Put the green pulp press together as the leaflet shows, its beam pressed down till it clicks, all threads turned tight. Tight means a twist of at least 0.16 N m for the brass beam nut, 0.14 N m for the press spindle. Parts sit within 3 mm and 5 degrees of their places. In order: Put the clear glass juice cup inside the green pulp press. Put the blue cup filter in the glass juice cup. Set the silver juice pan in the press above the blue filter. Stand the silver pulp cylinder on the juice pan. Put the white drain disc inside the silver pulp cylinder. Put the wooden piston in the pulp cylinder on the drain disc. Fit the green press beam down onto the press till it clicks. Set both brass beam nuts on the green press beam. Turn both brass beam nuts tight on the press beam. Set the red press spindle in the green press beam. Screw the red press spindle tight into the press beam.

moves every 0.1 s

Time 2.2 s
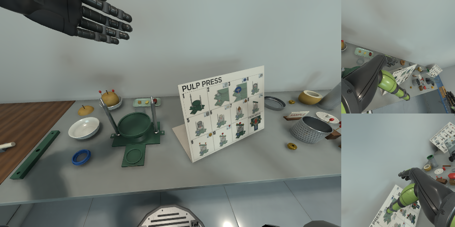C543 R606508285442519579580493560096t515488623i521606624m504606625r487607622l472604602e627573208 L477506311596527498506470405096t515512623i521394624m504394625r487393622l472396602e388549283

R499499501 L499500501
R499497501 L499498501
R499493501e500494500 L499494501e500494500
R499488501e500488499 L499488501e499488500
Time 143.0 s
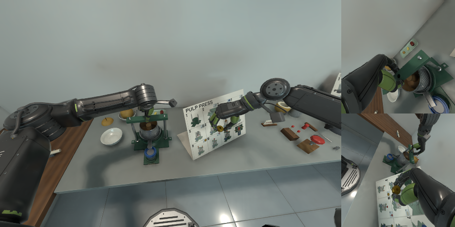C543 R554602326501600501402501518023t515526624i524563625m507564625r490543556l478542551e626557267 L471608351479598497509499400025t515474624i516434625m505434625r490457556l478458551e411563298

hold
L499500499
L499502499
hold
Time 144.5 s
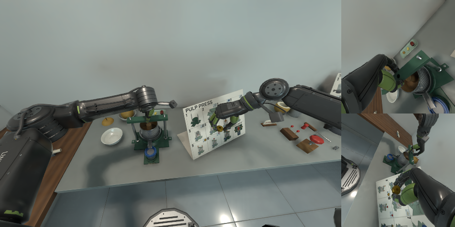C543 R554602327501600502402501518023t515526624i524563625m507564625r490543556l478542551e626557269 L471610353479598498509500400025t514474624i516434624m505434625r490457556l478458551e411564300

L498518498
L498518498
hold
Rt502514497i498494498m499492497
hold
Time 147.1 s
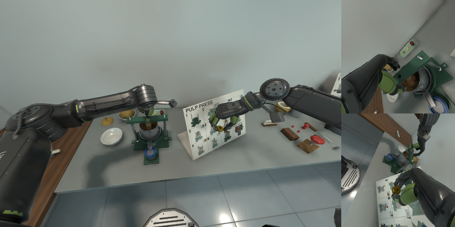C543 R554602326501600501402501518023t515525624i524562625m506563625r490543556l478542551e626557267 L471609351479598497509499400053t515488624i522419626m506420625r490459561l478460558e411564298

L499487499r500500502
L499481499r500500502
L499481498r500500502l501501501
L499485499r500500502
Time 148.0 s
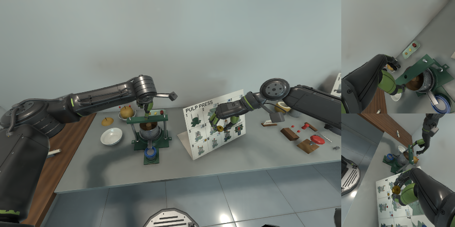C543 R554602326501600501402501518023t515525624i524562625m506563625r490543556l478542551e626557267 L470601351479598497509499400053t515487624i523420625m506420625r490460566l479461560e411560299

R509484510500504499500e499497502 L509481507500505497500
R518482519500507500500e498494503 L517475515500509495500t500497500i500501500m500501500
R525484527500510500500 L524476522500512494500t501493499i500503499m500503499r500499499l500499498
R529485532501512500500 L529474527500514492500t500499500i500501500m500502500r500499500l500500499
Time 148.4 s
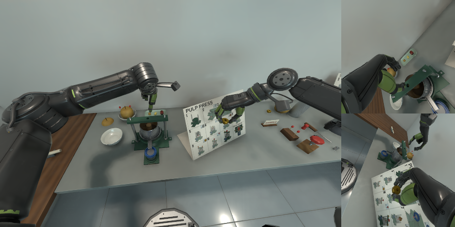C543 R560597333502600501403502526023t515525624i524562625m506563625r490543556l478542551e626556268 L477593357483599498499498400045t515483624i523423625m506423625r490460566l479461560e416556300

R530487534501512499500 L530476527500515492500t500494500i500504500m500505500r500500499l500500499
R529488532500512499500 L529478526501515492500t500499500i500500501m500501500r500500501l500500501
R527490529500511499500 L527480525501513492500t500502500m500499500
R521492523501509499500 L521484519501510493500
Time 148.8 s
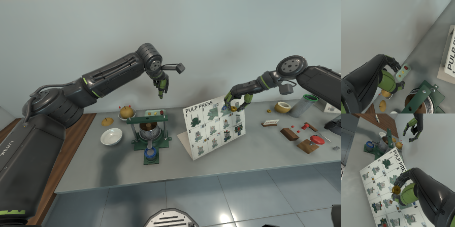C543 R575592349503600501411502545023t515525624i524562625m506563625r490543556l478542551e623554272 L492583370496600500475499403038t515479624i523425626m506426625r490460566l479461559e426554303

R514494516501506499500t499514496 L514489512501508495500
R506495507501503500500 L506494505m500499500
L501497501500501499500
R499498498
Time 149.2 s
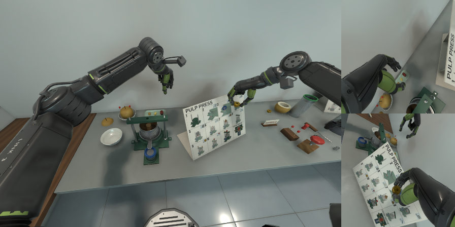C543 R579590354503600501413502550023t514526624i524562625m506563625r490543556l478542551e622554273 L496580374500600500467500405042t515482624i523425626m506425625r490459566l479461560e430554304

R499499498500500499500
hold
hold
B500498500
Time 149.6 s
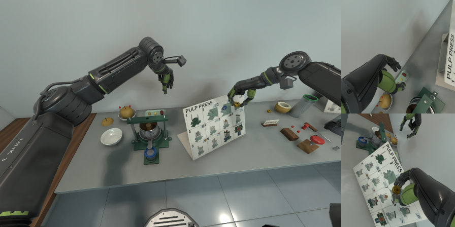C543 R579590354504600501413503550023t514526624i524562625m506563625r490543556l478542551e622554273 L496580374500600500468500405042t515482624i523425626m506425625r490459566l479461560e430554304

B501494500
B501490500
B502486500
B502482500
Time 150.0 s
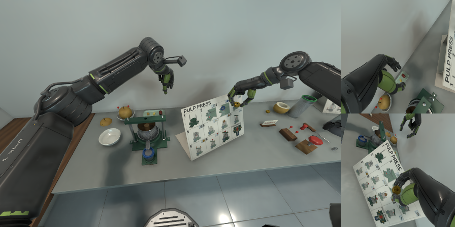C543 R579590354504600501413503550023t514526624i524562625m506563625r490543556l478542551e624554273 L497580374500600500468500405042t515482624i523425626m506425625r490459566l479461560e432554304

B502478500
B503474500
B504471500
B504468500
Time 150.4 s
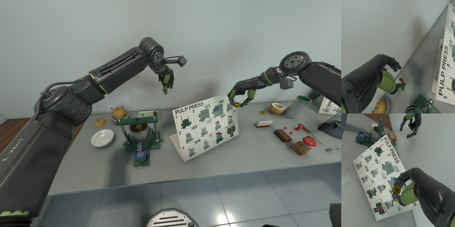C543 R579590354504600501413503550023t514526624i524562625m506563625r490543556l478542551e625554274 L497580374500600500468500405042t515482624i523425626m506425625r490459566l479461560e433554305

B504464500
B504461500
B505458499
B505454499
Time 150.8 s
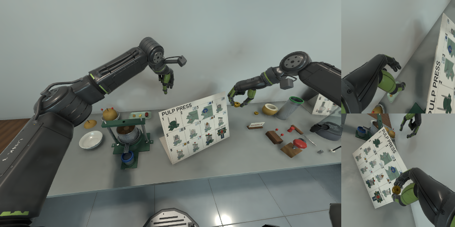C543 R579590354504600501413503550023t514526624i524562625m506563625r490543556l478542551e623554273 L497580374500600500468500405042t515482624i523425626m506425625r490459566l479461560e431554304

B505452500
B506450500
B506447500
B506445500
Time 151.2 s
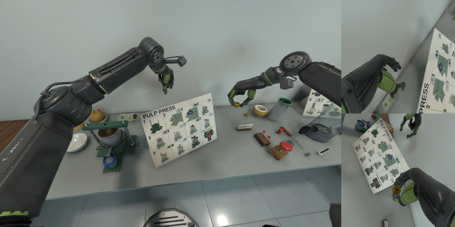C543 R579590354504600501413503550023t514526624i524562625m506563625r490543556l478542551e623554273 L497580374500600500468500405042t515482624i523425626m506425625r490459566l479461560e431554304

B506444500
B507443499
B507441499
B507440500
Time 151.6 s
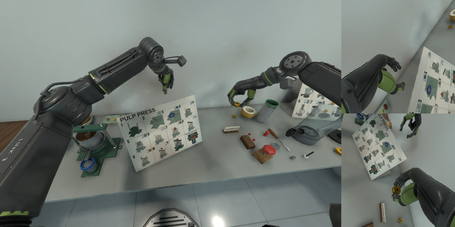C543 R579590354504600501413503550023t514526624i524562625m506563625r490543556l478542551e623554273 L497580374500600500468500405042t515482624i523425626m506425625r490459566l479461560e430554304

B507439500
B507438500
Rt501514496i499496499 B507438500
B507439500
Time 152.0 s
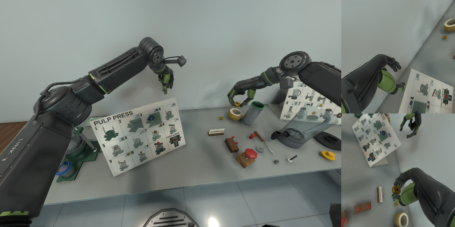C543 R579590354504600501413503550023t514526624i524562625m506563625r490543556l478542551e622554273 L496580374500600500468500405042t515482624i523425626m506425625r490459566l479461560e430554304

B507439500
B507440500
B507441500
B506442499
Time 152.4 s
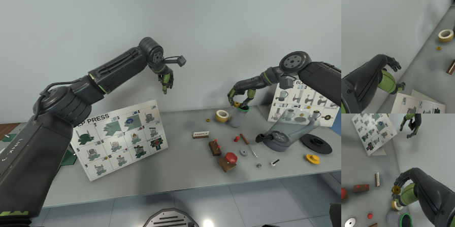C543 R579590354504600501413503550023t515526624i523563625m506563625r490543556l478542551e625554274 L496580374500600500468500405042t515482624i523425626m506425625r490459566l479461560e433554305

B506443499
B506444500
B506446500
B506449500
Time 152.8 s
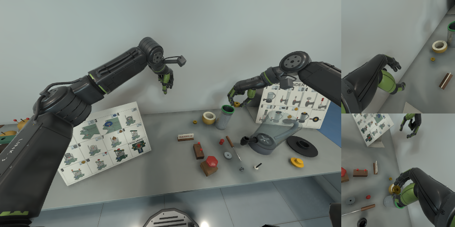C543 R579590353504600501413503550023t515526624i523563625m506563625r490543556l478542551e622554273 L496580374500600500468500405042t515482624i523425626m506425625r490459566l479461560e430554304

B506451500
B505454500
B505457500
B505459499
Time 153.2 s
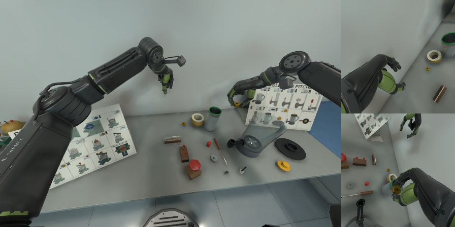C543 R578590353504600501413503550023t515526624i523563625m506563625r490543556l478542551e622554273 L496580374500600500468500405042t515482624i523425626m506425625r490459566l479461560e429554304

B504462500
B503466500
B503470500
B503473500
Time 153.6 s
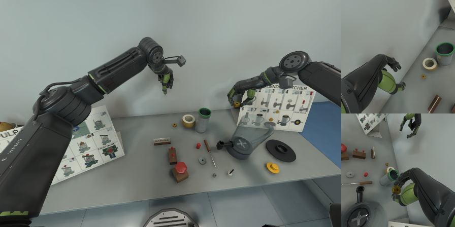C543 R578590353504600501413503550023t515526624i523563625m506563625r490543556l478542551e622554273 L496580374500600500468500405042t515482624i523425626m506425625r490459566l479461560e429554304

Rt500511498m500493497 B503476500
Rt499509498i499497499m501495497 B503480500
B502485500
Rt500510498m500494498 B501489500
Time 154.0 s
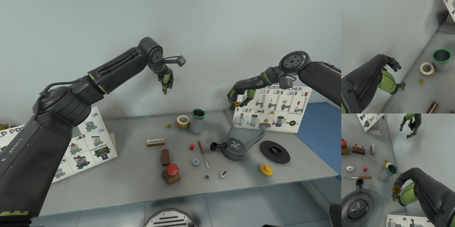C543 R578590353504600501413503550023t514525624i523563625m507564624r490543556l478542551e622554273 L496580374500600500468500405042t515482624i523425626m506425625r490459566l479461560e429554304

Rt500512497i499496499 B501492500
Rt501513497m499493498
Ri500495499m500492497
hold
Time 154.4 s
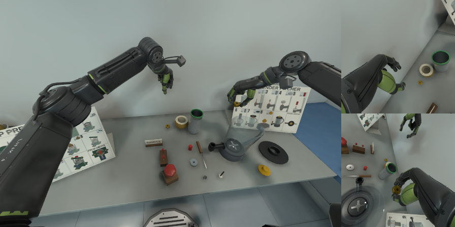C543 R578590353504600501413503550023t515526624i523563625m506564625r490543556l478542551e622554273 L496580374500600500468500405042t515482624i523425626m506425625r490459566l479461560e429554304

hold
hold
hold
hold
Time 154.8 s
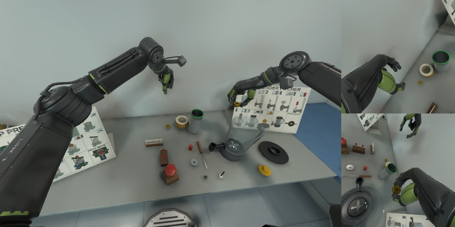C543 R579590354504600501413503550023t515526624i524563625m507564625r490543556l478542551e623554273 L497580374500600500468500405042t515482624i523425626m506425625r490459566l479461560e430554304

hold
hold
L498510500
L498523502
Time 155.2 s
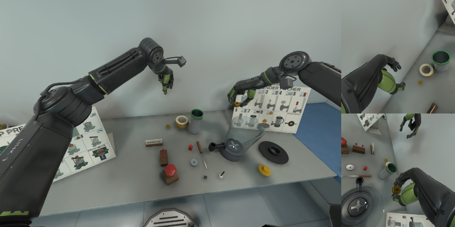C543 R579590354504600501413503550023t515526624i524563625m507564625r490543556l478542551e622554273 L496582374500600500468500405042t515482624i523425626m506425625r490459566l479461560e430555304

L498535504500499500500
L498543505
L498548504
L497549503
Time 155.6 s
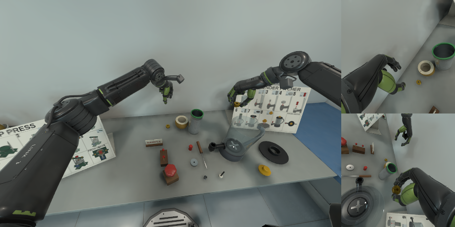C543 R579590354504600501413503550023t515526624i524563625m507564625r490543556l478542551e622554273 L496597376500600500468500405042t515482624i523425626m506425625r490459566l479461560e430565304

L497549503501499500500e502524498
L498549502e504522498
L499549501e506524497
L499549500e507525496
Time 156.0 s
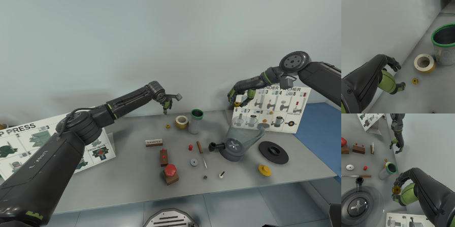C543 R579590353504600501413503550023t515526624i524563625m507564625r490543556l478542551e623554273 L495622378500600500469500405042t515482624i523425626m506425625r490459566l479461560e430575303

L499547500e509523496
L498544500e510521496
L498534499
L499523498
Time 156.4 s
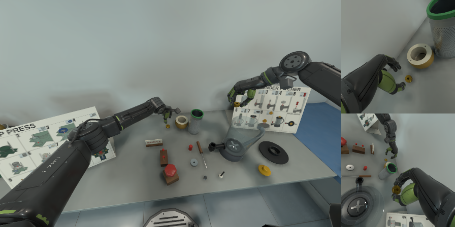C543 R579590353504600501413503550023t515526624i524563625m507564625r490543556l478542551e622554273 L495641379500600500469500405042t515482624i523425626m506425625r490459566l479461560e433584301

L500511498
L499503499
hold
hold
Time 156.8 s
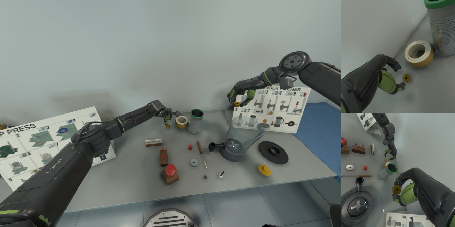C543 R579590353504600501413503550023t515526624i524563625m507564625r490543556l478542551e622554273 L495645379500600500469500405042t515482624i523425626m506425625r490459566l479461560e434586300

hold
Rt502513497 L499506498
L499514498500499499500
L500518498
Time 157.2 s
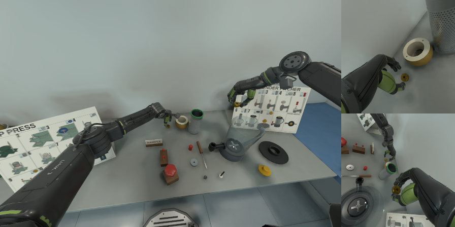C543 R579590354504600501413503550023t516526624i524563625m507564625r490543556l478542551e622554273 L495649379501600500470500405042t515482624i523425626m506425625r490459566l479461560e435588300

L500518499
L500516499
L498513498
L498507498
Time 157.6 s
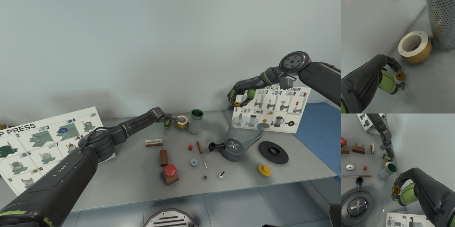C543 R579590354504600501413503550023t516526624i524563625m507564625r490543556l478542551e622554273 L495656379501600500470500405042t515482624i523425626m506425625r490459566l479461560e437591298

hold
hold
Lt500496500i500506499m500505500
hold
Lt500496500i500506500m500505500
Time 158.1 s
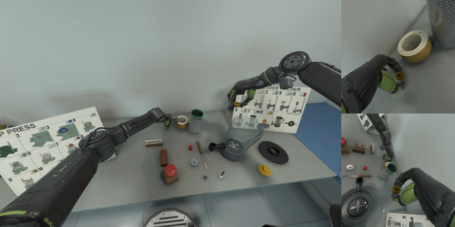C543 R579590354504600501413503550023t516526624i524563625m507564625r490543556l478542551e622554273 L495656379501600500470500405034t515479624i523430625m506429625r490459566l479461560e438592298

Lt500497500i500504500m500505500
Lt500497500i500504500m500505500
Rt499513497 Lt500497500i500505500m500505500
Lt500497500m500505500
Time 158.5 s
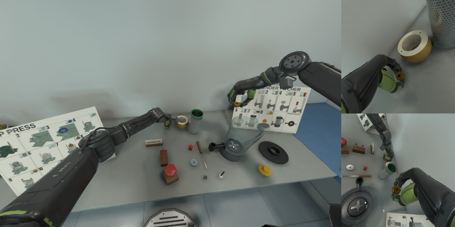C543 R579590354504600501413503550023t516526624i524563625m507564625r490543556l478542551e622554273 L495656379501600500470500405027t515476624i523434625m506434625r490459566l479461560e438592298

Lt500497500i500499500m500505500
Lt500501500m500505500
Lt500497499i500503499m500501499
Lt500491498i500506499m500503498r500500498l500500498
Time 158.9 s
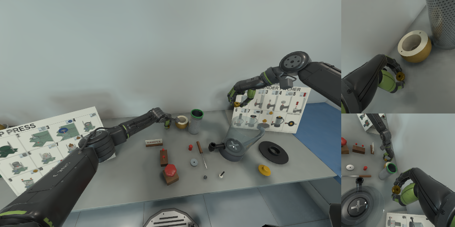C543 R579590354504600501413503550023t515526624i524563625m507564625r490543556l478542551e622554273 L495656379501600500470500405025t515476624i524435625m506437625r490459566l479461560e438592298

Lm500501498r500500497l501500497
Lt500493499m500502499
Lt501492499m500503499r500500497l501499497
Lt501491499i499505499m500504499r500500497
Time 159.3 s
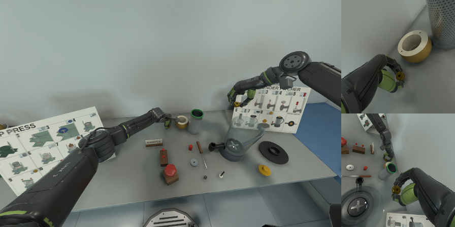C543 R579590354504600501413503550023t515526624i524563625m507564625r490543556l478542551e622554273 L495656379501600500470500405024t515475624i524436625m506436625r490459562l479460556e438592298

Ll500500498
Lt501490498i499506499m500505499r500500497l500500498
R498497498 L500497499l500500498
R495491496500497500500 L499488499
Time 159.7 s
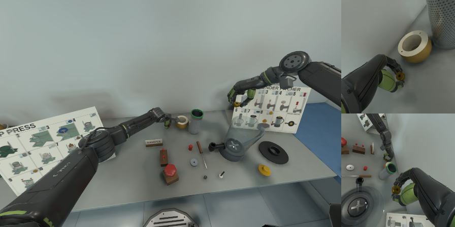C543 R578590353504600501413503550023t515526624i524563625m507564625r490543556l478542551e622554273 L495656379501600500470500405023t515475624i524436626m506437626r491460559l479460553e438592298

R490484493500492500500 L498477497i499506498m500505498r500499498l500499498
R482482489501487500500 L494465494e483483505
R476484486501484500500 L489458489500501500500
R475486484501482499500 L483455484t502487497i499507498m500506498r499499499l500499499
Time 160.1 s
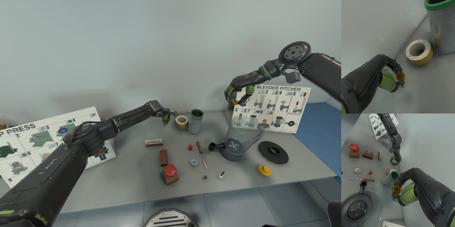C543 R571583349503600503405502531023t515526624i524563625m507564625r490543556l478542551e621552275 L492640376501600501469501405023t515475624i524436625m506437625r491459557l479459552e429585300

R475488484500481499500 L479457481500501500500t502486496r499499499
R474489484500481500500 L476460478500502500500t502485496i499508498m499506497
R475490484500482500500 L475463476499502500500r500499499
R476491484501482500500 L474464474499502500500
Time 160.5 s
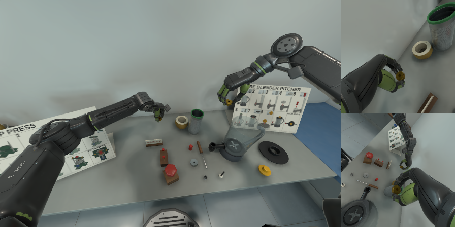C543 R560579343503600504400503503023t515526624i524563625m507564625r490543556l478542551e618551280 L482624366501600501467501405022t516474624i524436626m506437625r490458556l478458551e413579297

R477491485501483500500e491494512 L473466474499502500500e466483487
R481493488500486500500 L472466473500502500500e467482485
R486494491500490500500 L471466473500502500500
R493496495500495500500 L471467473499502500500
